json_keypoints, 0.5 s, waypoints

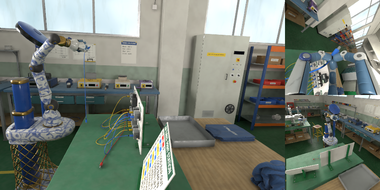R 377 -31 647, 74 63 -22, 65 -59 49, 5, tips 0 -10 133, 9 5 131, -8 6 133. Base. Camera 640 -1497 647, 13 96 -24, 99 -12 4
{"arm": {"points": [288.5, -107.0, 673.2, 369.4, -23.6, 640.6, 385.3, -38.1, 652.6], "thumb": [0.0, -10.3, 132.7], "index": [9.0, 5.3, 130.7], "middle": [-8.4, 5.9, 133.3]}, "base": [0.0, 0.0, 0.000]}

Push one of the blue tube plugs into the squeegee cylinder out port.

{"arm": {"points": [288.3, -106.5, 674.5, 370.5, -24.7, 642.2, 383.5, -36.3, 651.9], "thumb": [0.0, -8.8, 131.6], "index": [9.4, 5.5, 130.2], "middle": [-5.1, 3.0, 130.0]}, "base": [0.0, -0.6, 0.000]}
